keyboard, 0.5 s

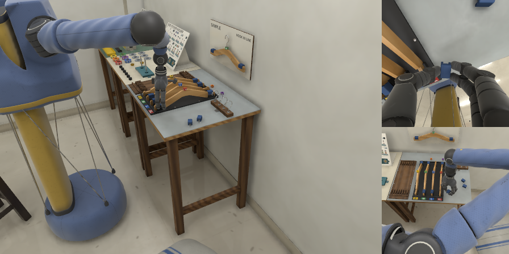R -189 754 1417, -6 100 0, -6 -1 -100, 18, tips 0 -20 176, 15 21 178, -15 20 178. Base. Camera 1651, -2 54 84, 100 4 0

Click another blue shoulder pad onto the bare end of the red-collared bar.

> a23 r3 w63 q26 j2 x15
